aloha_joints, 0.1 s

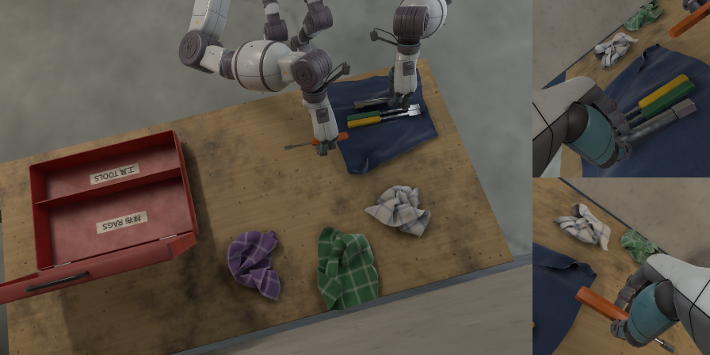R joints 95 34 -43 99 37 -95 43, 868 -184 883, 0 -1 -100, 100 -8 0, 18, tips 22 40 153, 30 78 154, 6 78 154. L joints 82 26 -34 111 30 -99 34, 785 96 840, 1 1 -100, -99 15 -1, 13, tips 21 -41 153, 31 -73 155, 5 -75 154. Torso joints 284. Base. Camera 1279 -448 2020, -29 5 -96, 30 95 -4
[1.423, 0.455, -0.599, 1.943, 0.529, -1.723, 0.592, 0.11, 0.021, -0.041, 0.153, 0.031, -0.073, 0.155, 0.005, -0.075, 0.154, 1.657, 0.594, -0.747, 1.723, 0.646, -1.652, 0.753, 0.15, 0.022, 0.040, 0.153, 0.030, 0.078, 0.154, 0.006, 0.078, 0.154, 0.284, 0.000, 0.000, 0.000]

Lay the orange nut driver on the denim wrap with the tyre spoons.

[1.420, 0.455, -0.598, 1.943, 0.529, -1.721, 0.593, 0.00, 0.023, -0.064, 0.146, 0.030, -0.057, 0.149, 0.006, -0.068, 0.151, 1.657, 0.594, -0.747, 1.723, 0.647, -1.653, 0.753, 0.02, 0.024, 0.061, 0.146, 0.030, 0.064, 0.150, 0.006, 0.070, 0.151, 0.284, 0.000, 0.000, 0.000]
